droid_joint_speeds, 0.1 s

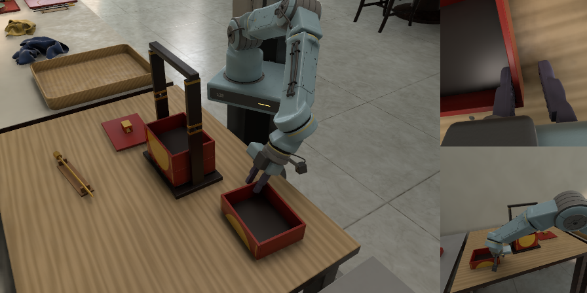R joints -45 60 -27 71 -19 49 62, 678 275 43, 38 -30 -88, -62 -78 0, 26. Torso joints 480. Base. Camera 1318 463 676, -72 -33 -61, -41 91 0

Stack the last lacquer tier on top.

[0.00, 0.00, 0.00, 0.00, 0.00, 0.00, 0.00, 1.00, 0.000, 0.000, 0.000, 0.00]
